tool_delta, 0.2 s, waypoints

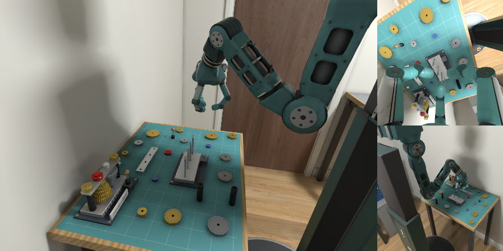R 65 270 627, 0 100 0, 40 0 -92, 30, tips 0 -23 137, 20 12 136, -20 12 136. Base. Camera 461, 1 47 88, 100 -3 0

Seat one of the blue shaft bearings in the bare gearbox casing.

R500500537500500500499t500500500i500500500m501500500 B500500500
